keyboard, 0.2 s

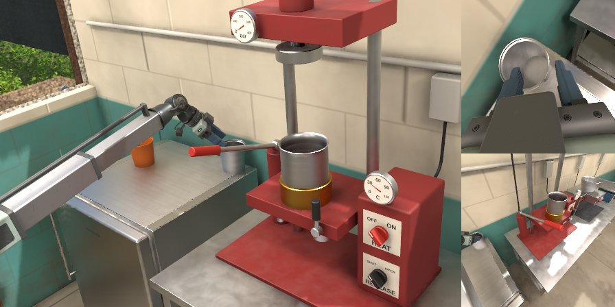R -117 784 1756, 65 75 14, 4 16 -99, 50. Camera 929, -5 43 90, 99 11 0

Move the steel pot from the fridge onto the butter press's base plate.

> d10 f13 e1 l5
